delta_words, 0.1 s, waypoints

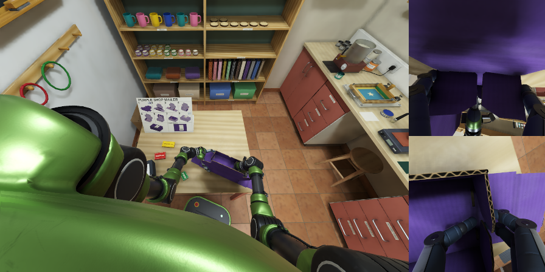R 256 996 264, 13 99 -9, 90 -15 -41, 14, tips 0 -8 140, 12 25 146, -12 20 146. L 61 980 350, 72 62 -31, 41 -2 91, 126, tips 0 83 139, 12 -75 145, -12 -77 143. Base. Camera 1812, 0 86 50, 100 0 0

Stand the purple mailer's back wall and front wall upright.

R left 3 down 1 tipright 2 close 1t500493504i500492499m500494500 L right 3 tipaway 1t500478508i500552506m500502501 B500500500
